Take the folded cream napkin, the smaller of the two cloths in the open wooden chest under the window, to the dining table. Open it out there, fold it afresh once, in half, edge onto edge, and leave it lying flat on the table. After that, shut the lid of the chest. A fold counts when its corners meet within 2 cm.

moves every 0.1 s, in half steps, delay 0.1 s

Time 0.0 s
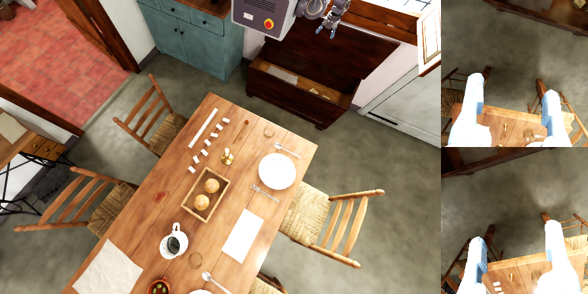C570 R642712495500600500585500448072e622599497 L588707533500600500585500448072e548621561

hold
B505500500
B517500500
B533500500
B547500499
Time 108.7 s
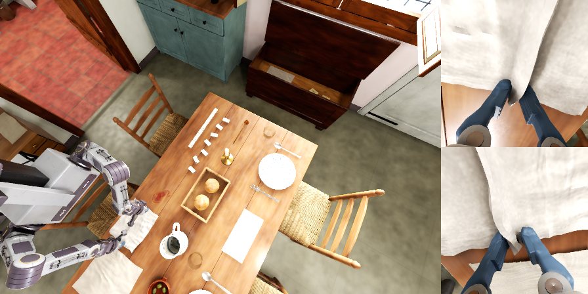C570 R343796206500600500585500447010e322683198 L371796252500600500415500553006e380692285

hold
R500502500
R500502500499502502495
hold
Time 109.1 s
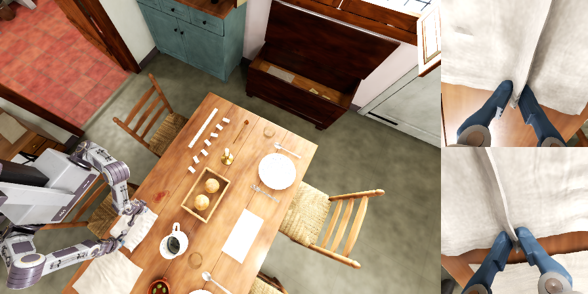C570 R343796206500600500585500447003e322684198 L371796252500600500415500553002e380692285

hold
R500502500500500500500
hold
hold
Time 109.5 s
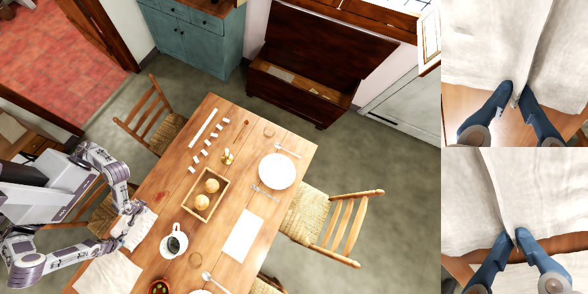C570 R343796206500600500585500447002e323684199 L371796252500600500415500553002e380692285

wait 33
R501492498 L503492499501500498500
R505480496496500502500 L505480499504500498500
R509458492494500503500 L512456495507500495500
R515436486490498506500 L518436492510500494500e482458503
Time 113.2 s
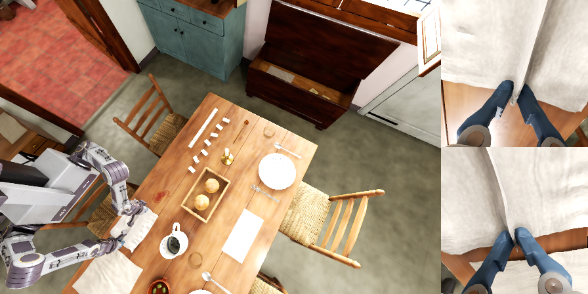C570 R343794206499600499585500447002e322683199 L371794252501600501415500553002e380691285

R522422482490498506500 L526422487510500494500
R526416478492498507500 L532416484510500494500
R535416474493500505500 L540416479
R540418470e471464506 L544418475
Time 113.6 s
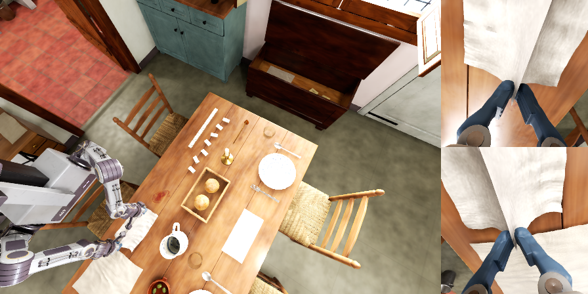C570 R346783203497600494585500448002e319675202 L375783250504600506415500553002e377684286

R547426467 L548426472
R549436466 L552436470
R550450464 L553450468
R549462466 L552462470
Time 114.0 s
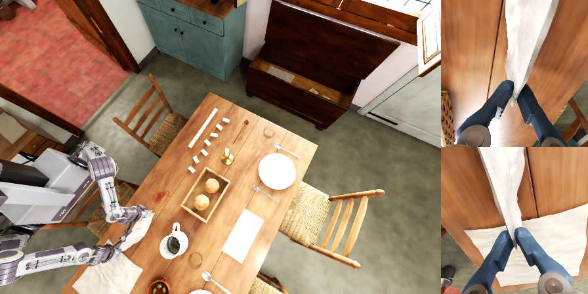C570 R353772199496600493585500447002e315670203 L382772246504600507415500553002e373678287

R542476471 L543476476
R528490479 L531490483
R509504492 L512504495
R492514502 L494514506
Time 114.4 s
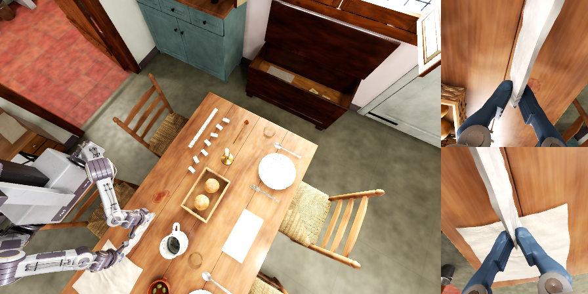C570 R360767195496600493585500447002e315671203 L389767242504600507415500553002e372678285

R480520511 L480520514
R468524519 L469524522
R461528524 L462528527
R455532527 L457532531
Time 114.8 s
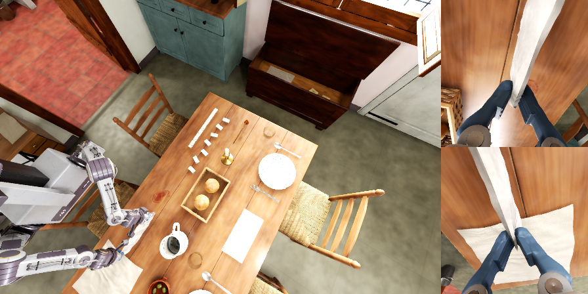C570 R358770196496600493585500447002e315671203 L387769243504600507415500553002e372678286

R448538530 L451538534e515510511
R444544533 L447544536
R441550535 L444550537
R441554535 L443554539
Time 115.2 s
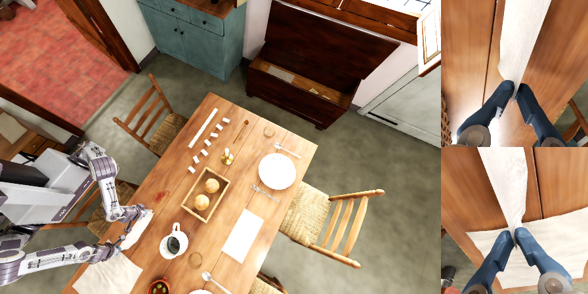C570 R350776201496600492585499447002e315671203 L379775248505600507415500553002e374679287

R441556535 L441556538
R441556535 L441558538
R441554535 L441556538
R443552534 L444554537
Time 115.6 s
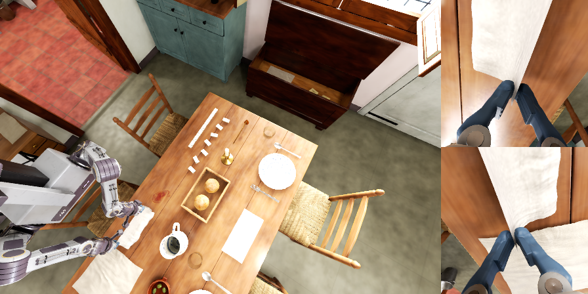C570 R342783206496600492585499447002e317673203 L371783253505600507415500553002e375682286

R447548532 L451548534
R455542527502500501512 L455542530500500500511
R462534522 L464534523
R472526516500500500528 L471526518500500500527
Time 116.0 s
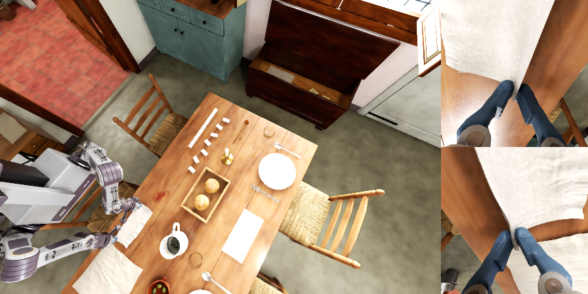C570 R333791211496600493585500447002e321678204 L363791258505600507415500553005e376687283

R483516513 L481516510
L488508505
R496502507 L493502500
R497500505 L493500500
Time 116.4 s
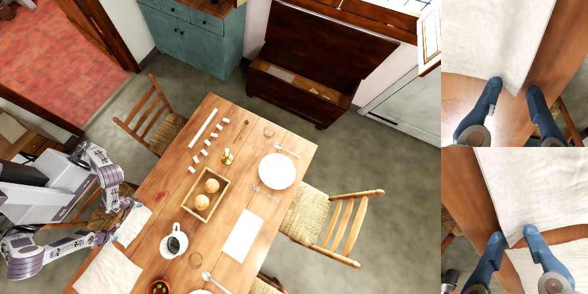C570 R330794213496600492585500447022e323680205 L360794260505600507415500553030e376689281

R492500509 L489500503
R486500513 L483500509
R476500518 L473500515
R466498522500500500503 L466498520500500500503e497504494
